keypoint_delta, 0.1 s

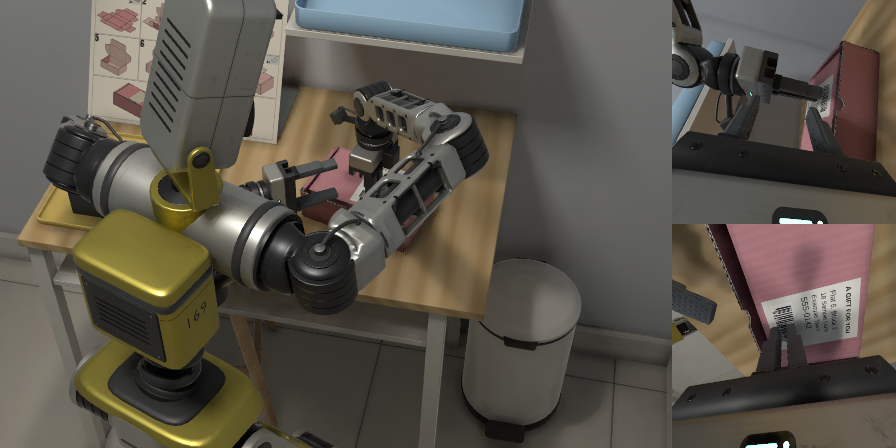R 55 1361 1451, 0 100 0, 47 0 89, 9. L -24 1308 1421, 93 0 37, 0 100 0, 60. Base. Camera 1457, -1 71 71, 100 1 0

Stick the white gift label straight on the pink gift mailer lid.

R511463506482500464519500534 L500500500500499500499499500 B500500500
